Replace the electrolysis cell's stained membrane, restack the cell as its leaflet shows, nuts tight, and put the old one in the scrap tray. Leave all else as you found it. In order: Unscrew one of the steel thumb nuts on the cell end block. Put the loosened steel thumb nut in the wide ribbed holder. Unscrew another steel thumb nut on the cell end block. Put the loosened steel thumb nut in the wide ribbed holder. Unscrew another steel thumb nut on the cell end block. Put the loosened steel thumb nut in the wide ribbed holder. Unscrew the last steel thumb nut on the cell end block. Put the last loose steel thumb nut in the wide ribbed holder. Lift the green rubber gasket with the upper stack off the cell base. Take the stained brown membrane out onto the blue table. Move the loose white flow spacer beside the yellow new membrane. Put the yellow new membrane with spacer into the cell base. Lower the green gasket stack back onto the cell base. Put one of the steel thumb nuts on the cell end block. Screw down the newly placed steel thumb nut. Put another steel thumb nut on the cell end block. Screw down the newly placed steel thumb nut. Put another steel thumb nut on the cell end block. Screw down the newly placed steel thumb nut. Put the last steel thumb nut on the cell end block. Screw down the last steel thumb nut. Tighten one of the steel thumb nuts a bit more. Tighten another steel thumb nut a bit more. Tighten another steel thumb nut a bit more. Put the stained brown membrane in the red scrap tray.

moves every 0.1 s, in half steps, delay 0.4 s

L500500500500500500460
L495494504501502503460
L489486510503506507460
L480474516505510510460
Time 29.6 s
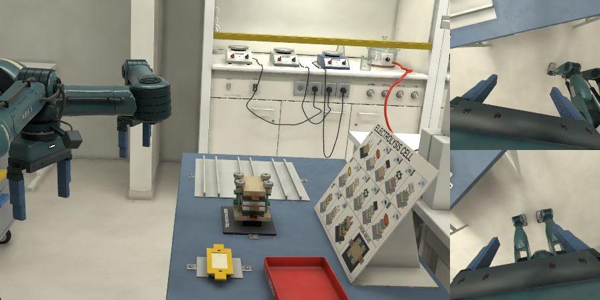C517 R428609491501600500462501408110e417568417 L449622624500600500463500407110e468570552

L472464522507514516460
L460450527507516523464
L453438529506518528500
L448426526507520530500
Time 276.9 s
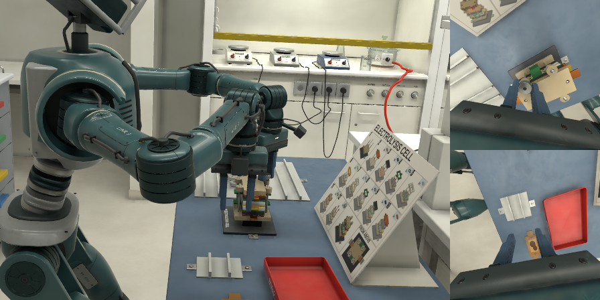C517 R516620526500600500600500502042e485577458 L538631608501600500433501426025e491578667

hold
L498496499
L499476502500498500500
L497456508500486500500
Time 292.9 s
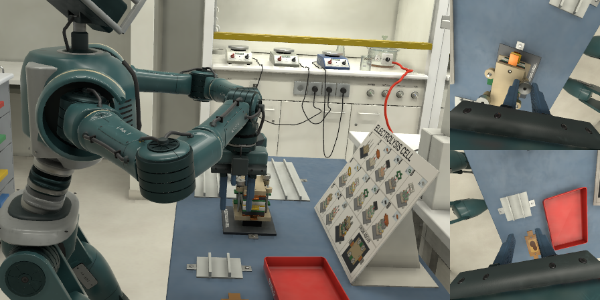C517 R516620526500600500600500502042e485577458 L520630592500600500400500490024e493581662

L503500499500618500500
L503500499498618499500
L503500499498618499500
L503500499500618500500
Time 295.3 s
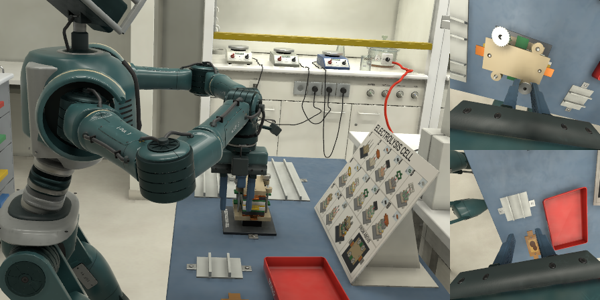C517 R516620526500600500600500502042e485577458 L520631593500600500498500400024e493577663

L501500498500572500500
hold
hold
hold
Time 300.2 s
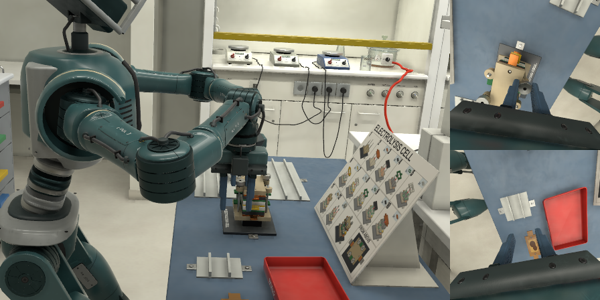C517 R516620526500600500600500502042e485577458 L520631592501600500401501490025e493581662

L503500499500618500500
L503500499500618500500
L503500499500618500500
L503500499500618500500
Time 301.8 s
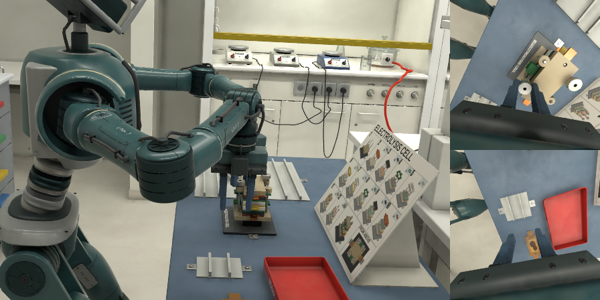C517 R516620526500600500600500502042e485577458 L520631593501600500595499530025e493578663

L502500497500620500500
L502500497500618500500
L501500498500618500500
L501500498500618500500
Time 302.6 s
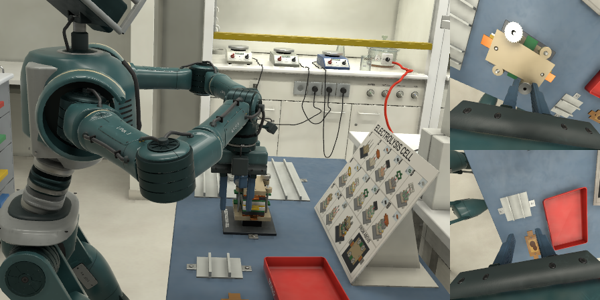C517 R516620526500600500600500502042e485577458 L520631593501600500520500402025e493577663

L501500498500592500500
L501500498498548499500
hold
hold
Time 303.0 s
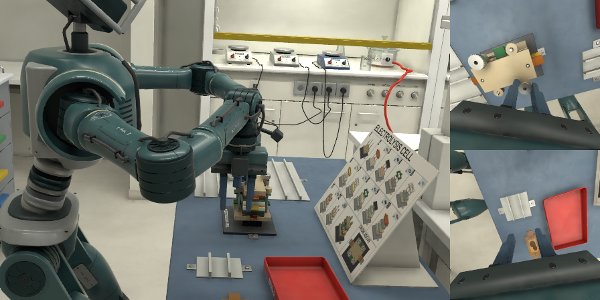C517 R516620526500600500600500502042e485577458 L520631593500600500440500420025e493576663

hold
L503500499500500500515
L503500499500500500508
L500500500
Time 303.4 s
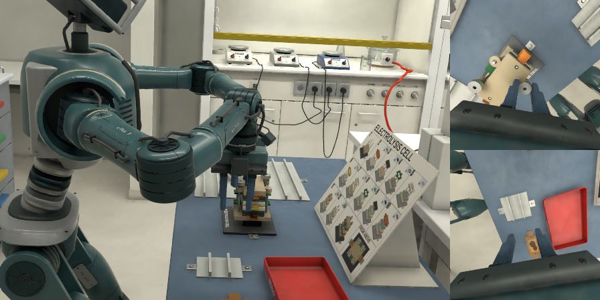C517 R516620526500600500600500502042e485577458 L520631593501600500412501452025e493576663

hold
L499500502500474500500
L500500500500430500500
L500500500500396500500
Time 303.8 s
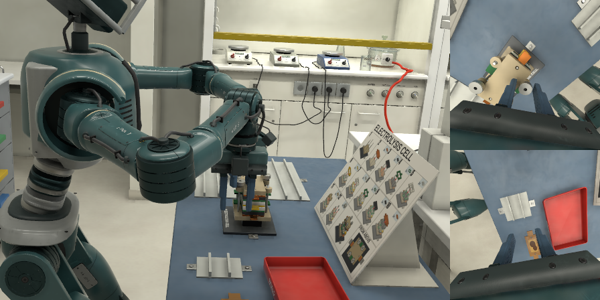C517 R516620526500600500600500502042e485577458 L521631592501600500412501452038e493576662

L500500500500384500500
L500500500500384500500
L500500500500384500500
L500500500500384500500
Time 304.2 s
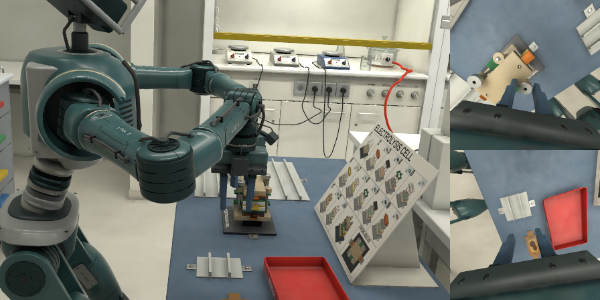C517 R516620526500600500600500502042e485577458 L521631593501600500425501434033e493576663

L500500500500384500500
L500500500500384500500e501494498
L500500500500384500500
L500500500500384500500
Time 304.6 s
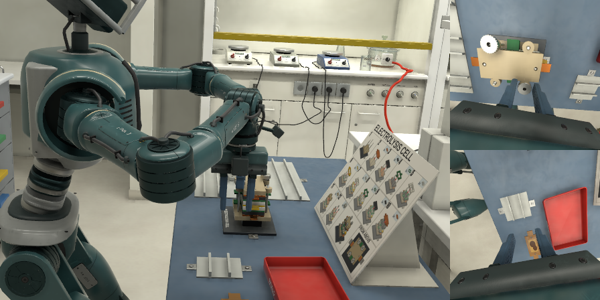C517 R516620526500600500600500502042e485577458 L520631593500600500498500400033e493577663

L500500500500384500500
L500500500500384500500
L500500500500384500500
L500500500500384500500
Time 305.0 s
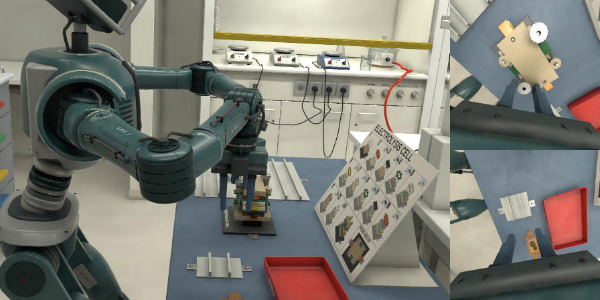C517 R516620526500600500600500502042e485577458 L521631593500600500573499431033e493577663

L500500500501384498500
L500500500503384499500
L498500499500384500500
L500500500500384500500
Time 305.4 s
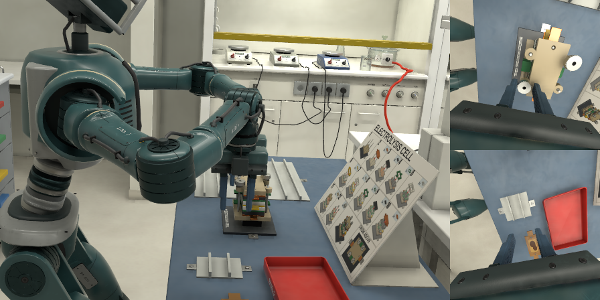C517 R516620526500600500600500502042e485577458 L521631593501600499600499507033e493577663

L500500500500384500500
L500500500500384500500
L500500500500384500500
L500500500500384500500
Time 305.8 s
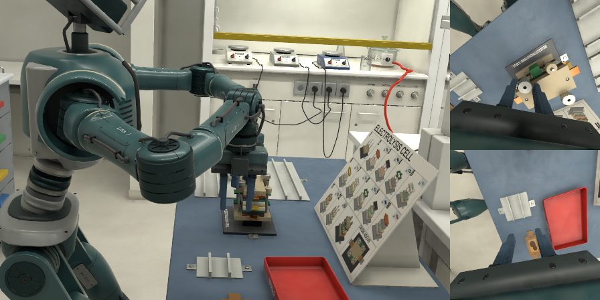C517 R516620526500600500600500502042e485577458 L520631592501600500562499579033e493578663

L500500500500384500500
L500500500500384500500
L500500500502384501500
L500500500502384501500
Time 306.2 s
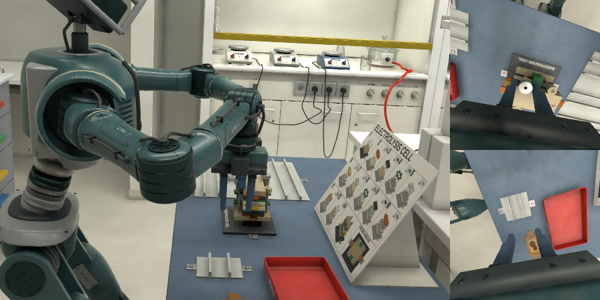C517 R516620526500600500600500502042e485577458 L521631593501600500483500599033e493579663

L500500500500384500500
L500500500500408500500
L500502500500452500500
hold
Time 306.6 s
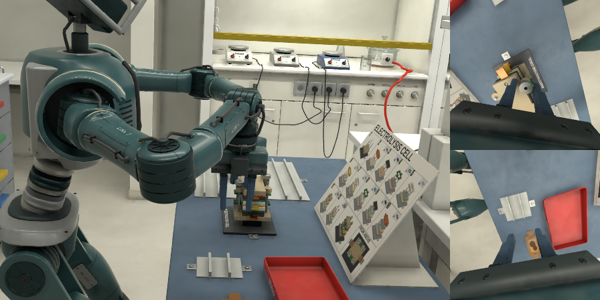C517 R516620526500600500600500502042e485577458 L521631593501600500416501554033e493580663

L500500500
hold
hold
L500500500500500500467
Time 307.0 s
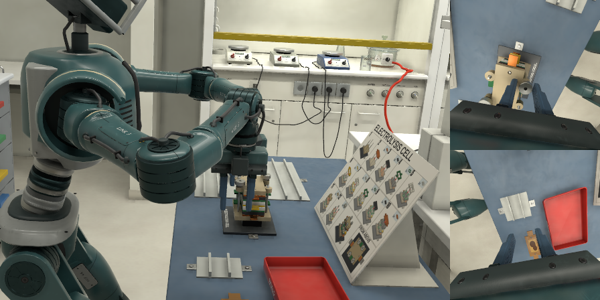C517 R516620526500600500600500502042e485577458 L521631593501600500400501494033e493581662

hold
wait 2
L502500501500508500500
L502500501500546500500
L502500501500588500500
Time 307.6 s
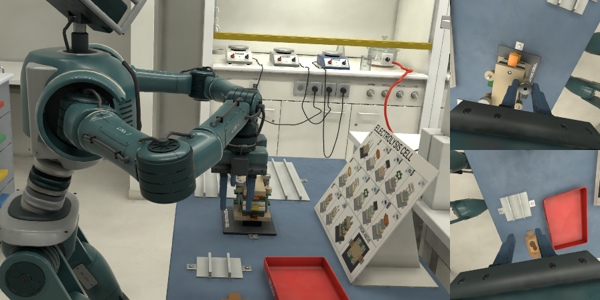C517 R516620526500600500600500502042e485577458 L520631592500600500400500494026e493581662

L503500499500612500500
L503500499500618500500
L503500499498618499500
L503500499498618499500
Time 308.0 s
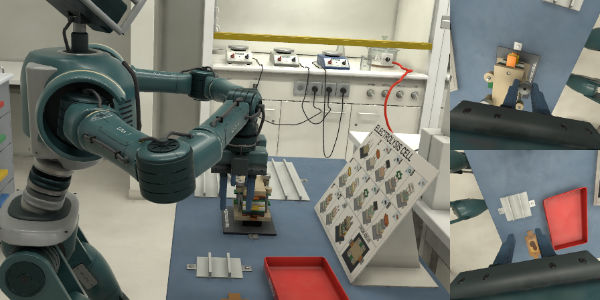C517 R516620526500600500600500502042e485577458 L520631592501600500400500507025e493581662

L503500499500618500500
L503500499500618500500
L504500498498618499500
L504500498500618500500
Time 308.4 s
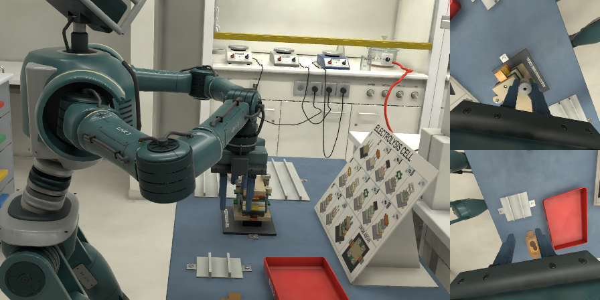C517 R516620526500600500600500502042e485577458 L520631593501600500436500577025e493580663

L504500498499616502500
L504500498497618501500
L504500498498618499500
L504500498498618499500
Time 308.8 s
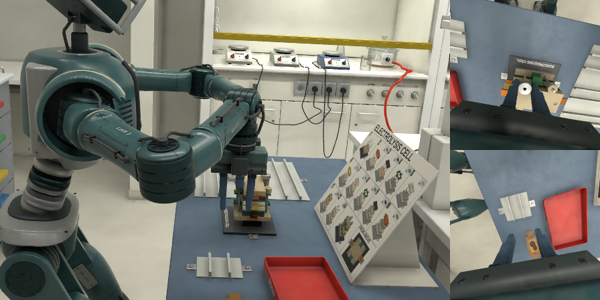C517 R516620526500600500600500502042e485577458 L520631593501600500514500599025e493579663

L504500498497618501500
L502500497497618501500
L502500497497618501500
L502500497499618502500
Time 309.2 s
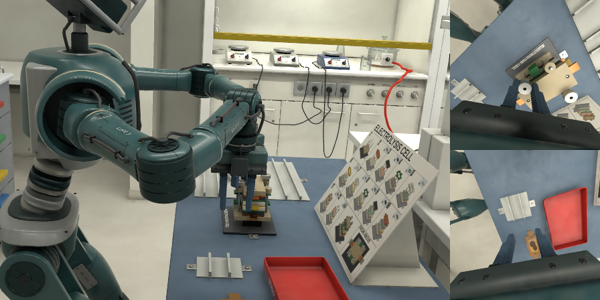C517 R516620526500600500600500502042e485577458 L520631593501600500583499556025e493578663

L502500497499618502500
L502500497499618502500
L502500497499618502500
L502500497500618500500
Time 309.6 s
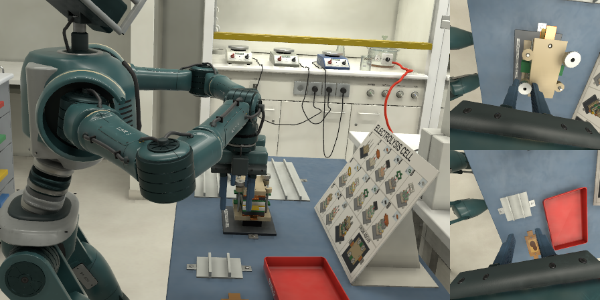C517 R516620526500600500600500502042e485577458 L520631593501600500597499477025e493578663

L501500498498618499500
L501500498500620500500
L501500498500618500500
L501500498499616502500
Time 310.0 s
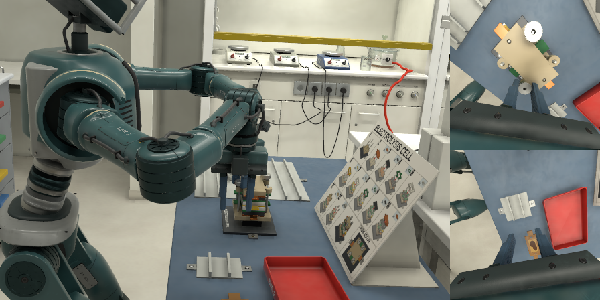C517 R516620526500600500600500502042e485577458 L520631593500600500549500413025e493578663

L501500498499616502500e501492498
L501500498500610500500
L501500498498572499500
hold
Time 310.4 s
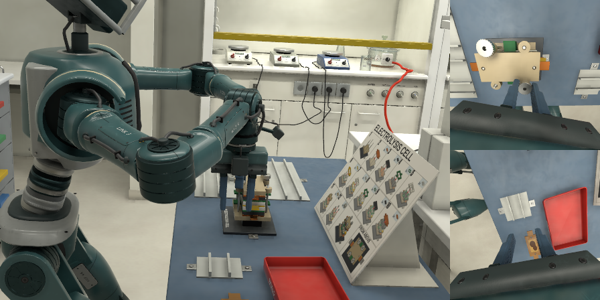C517 R516620526500600500600500502042e485577458 L520631593501600500467501406025e493577663

hold
hold
L503500499500500500517
hold
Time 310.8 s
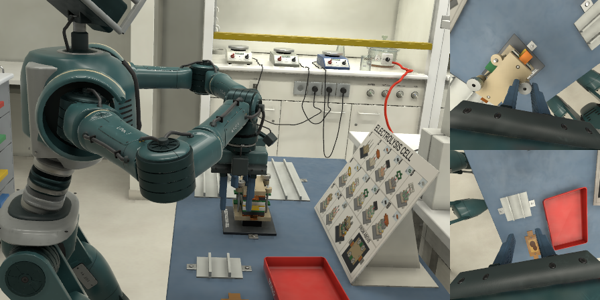C517 R516620526500600500600500502042e485577458 L520631593501600501414501450025e493576662

L500500500
hold
L499488502
L500464504500496500500
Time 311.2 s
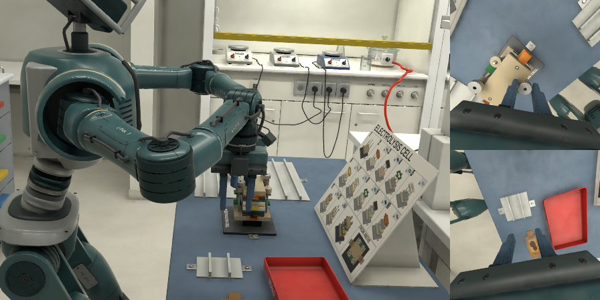C517 R516620526500600500600500502042e485577458 L521631592501600501413501451033e493576662

L499454521500472500500
L499466547500434500500
L498484567499406502500
L499494577500394500500
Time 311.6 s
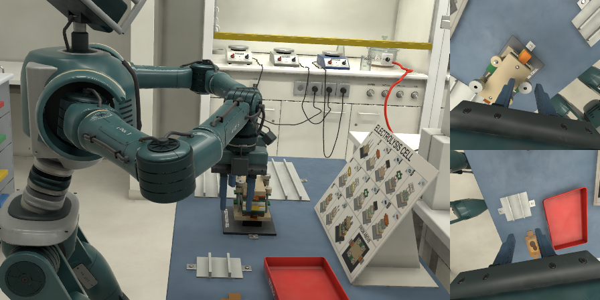C517 R516620526500600500600500502042e485577458 L520629593501600500413501451042e493576663

L497498576500392500500
L497500576500392500500
L500502575499392502500
L500502575502392501500e458492552
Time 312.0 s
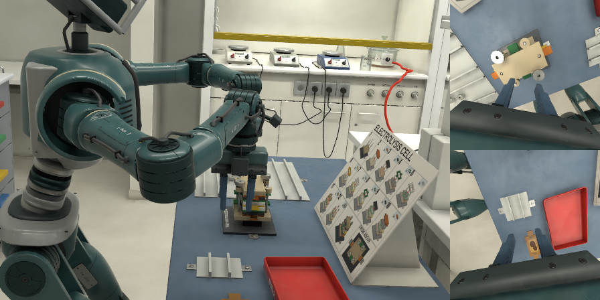C517 R516620526500600500600500502042e485577458 L520623603500600500447500415042e490572670

Re500502500 L497502576502392501500
L497504576502392501500e457502546
L498510574500392500500e456512543
L498522574502394501500e457510539
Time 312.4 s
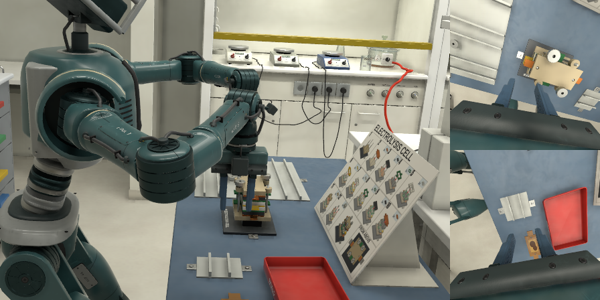C517 R516620526500600500600500502042e485577458 L520623619500600499522499402042e482573682

L499520573502394501500
L499522573500392500500
L497526572500392500500
L497528572502392501500
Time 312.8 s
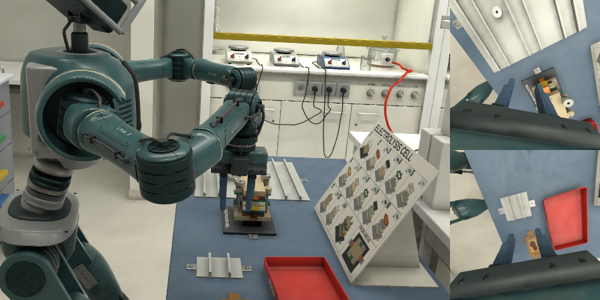C517 R516620526500600500600500502042e485578458 L519625634501600499584499446042e472573692

L497526572502392501500
L499526573500392500500
L499526573500394500500
L499526573502394501500
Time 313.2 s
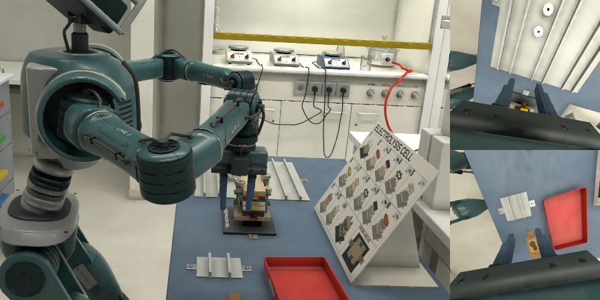C517 R516620526500600500600500502042e485578458 L519630650500600499598500520042e463574699

L498534567503398499500e470502514
L499546561501406498500
L499556547501428498500
L498558525500462500500
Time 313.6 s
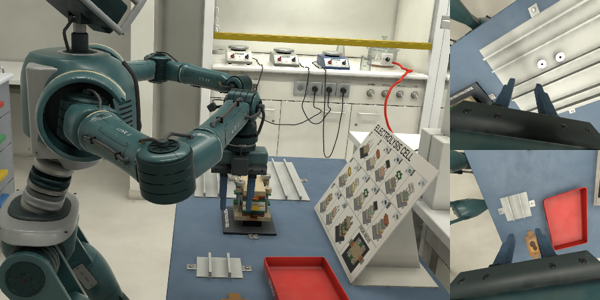C517 R516620526500600500600500502042e485578458 L519635665500600499556501583042e455577704

L500544507
R500500500 L500522500
hold
hold
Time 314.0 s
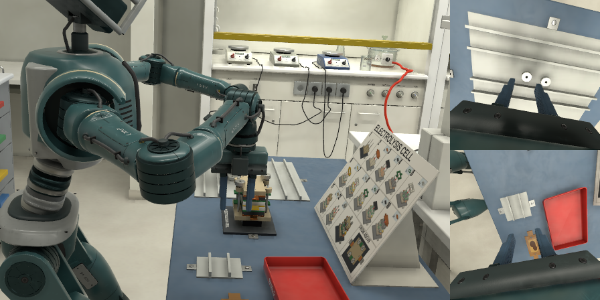C517 R516620526500600500600500502042e485578458 L519645676501600500500500600042e450579706

hold
hold
hold
hold
L500516500502500501500
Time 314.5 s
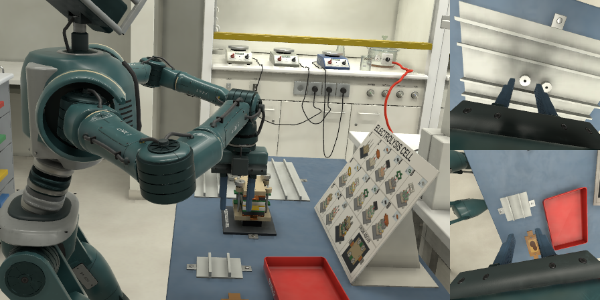C517 R516620526500600500600500502042e485578458 L519650676501600500498500600042e450581706

L500532500
L498538499
L500530500
L500518500
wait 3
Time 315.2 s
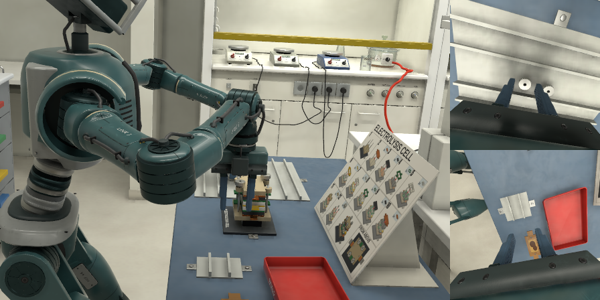C517 R516620526500600500600500502042e485578458 L519655676501600500498500600042e451583705

hold
L500500500500500500460
L500500500500500500460
L500500500500500500461
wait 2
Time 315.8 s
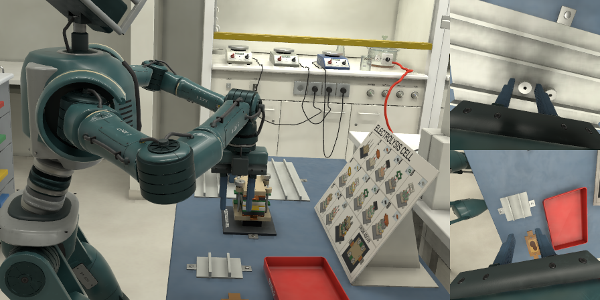C517 R516620526500600500600500502042e485578458 L519657676501600500498500600042e451583705

hold
L500488500
L498466499
L501442487500490500500
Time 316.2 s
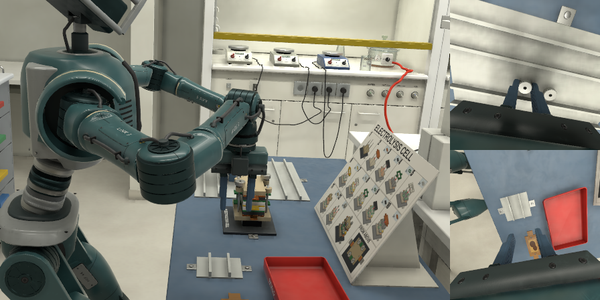C517 R516620526500600500600500502042e485578458 L519657676501600500499500600024e451583705

L502430466500476500500
L503430443500460500500
L502440421499444502500
L504448408499434502500e543482480
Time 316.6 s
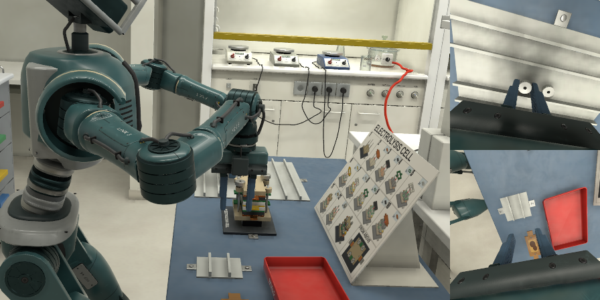C517 R516620526500600500600500502042e485578458 L519653676501600500498500600024e451582705

L504452403501430503500
L504452403502430501500
L504452403500430500500
L504456401500430500500
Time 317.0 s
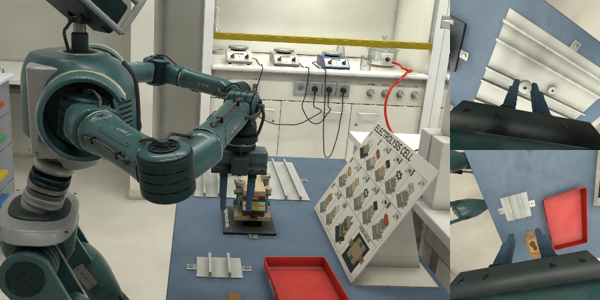C517 R516620526500600500600500502042e485578458 L519639663501600500466500594024e454579704

L505460399500428500500
L505468399500428500500
L506476397500428500500
L507486396500430500500e558484435
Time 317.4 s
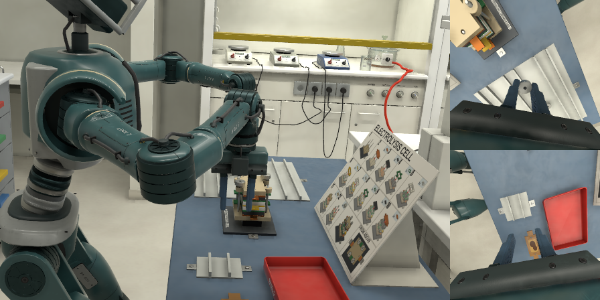C517 R516620526500600500600500502042e485578458 L520629643501600500425500566024e465576698

L505494394500430500500
L504502411498440499500
L502516440498460499500
L503522469498478499500
